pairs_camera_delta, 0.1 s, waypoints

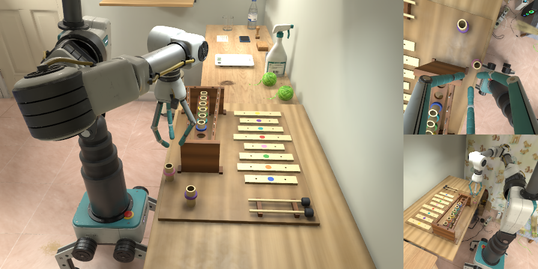R -84 18 941, 0 82 58, -96 -17 24, 32, tips 0 -23 200, 19 11 199, -19 11 200. Base. Camera 699, 0 -82 -57

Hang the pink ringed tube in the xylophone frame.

position x=-15 y=+48 z=+6 rotation rx=-0.4 ry=+10.5 rz=+7.4 grip=-1 thumb thumb_x=+0 thumb_y=+0 thumb_z=+0 index index_x=+0 index_y=+0 index_z=+0 middle middle_x=+1 middle_y=+0 middle_z=+0 | base forward=+0 left=+1 turn_left=+0.0
